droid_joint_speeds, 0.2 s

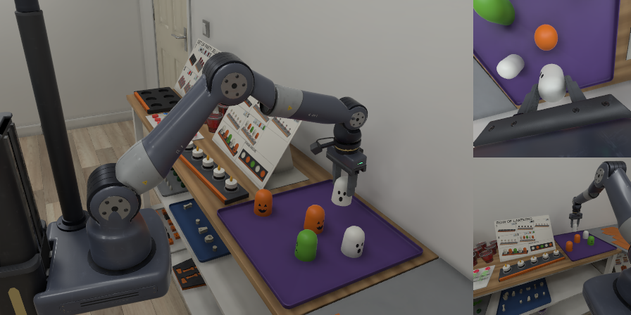R joints -1 51 53 1 69 -8, 669 13 138, 11 1 -99, -15 99 0, 51. Torso joints 518. Base. Camera 108 -792 738, 26 84 -48, 96 -28 2

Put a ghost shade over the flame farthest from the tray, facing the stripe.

[-0.34, -0.41, 0.62, -0.06, -0.21, 0.63, 0.56, 0.000, 0.000, 0.000, 0.00]
